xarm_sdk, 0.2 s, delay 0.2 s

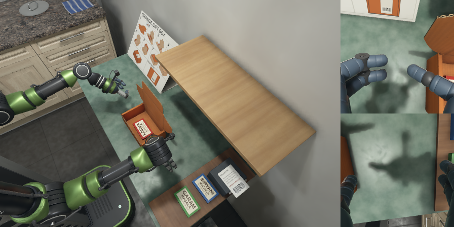R 494 -216 110, 22 -10 -97, 1 -99 10, 125, tips 0 -72 146, 12 70 147, -12 71 147. L 522 189 130, 66 8 -75, 7 -100 -4, 26, tips 0 22 129, 12 -21 130, -12 -21 130. Base. Camera 349 -474 925, 30 44 -85, 83 -55 1
right.set_servo_cartesian([494.5, -216.2, 110.0, 174.0, -12.5, 1.9])
right.set_gripper_position(845)
right.move_thumb(0.0, -71.8, 145.9)
right.move_index(11.5, 70.4, 146.8)
right.move_middle(-11.5, 71.1, 146.5)
left.set_servo_cartesian([521.5, 188.9, 129.6, -176.6, -41.3, 1.7])
left.set_gripper_position(175)
left.move_thumb(0.0, 22.1, 129.3)
left.move_index(11.5, -21.0, 130.4)
left.move_middle(-11.5, -21.0, 130.2)
base.move(0.0, 0.0, 0.0)

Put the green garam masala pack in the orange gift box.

right.set_servo_cartesian([491.1, -326.3, 81.1, 174.4, -11.1, 1.5])
right.set_gripper_position(847)
right.move_thumb(0.0, -71.7, 146.0)
right.move_index(11.5, 70.1, 147.2)
right.move_middle(-11.5, 70.5, 146.3)
left.set_servo_cartesian([521.7, 188.6, 129.6, -176.5, -41.3, 1.7])
left.set_gripper_position(176)
left.move_thumb(0.0, 22.3, 128.7)
left.move_index(11.5, -21.1, 130.3)
left.move_middle(-11.5, -21.1, 130.1)
